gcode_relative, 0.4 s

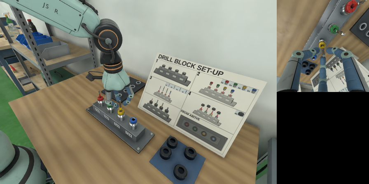R 356 -211 147, 8 1 -100, 99 8 8, 22, tips 0 -19 146, 16 10 146, -16 9 147. Base. Camera 107 -513 481, 62 51 -59, 65 -76 1

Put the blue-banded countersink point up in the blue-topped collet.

G91 G1 X22.3 Y29.6 Z25.5 A0.0 B0.3 C0.0 S22.3
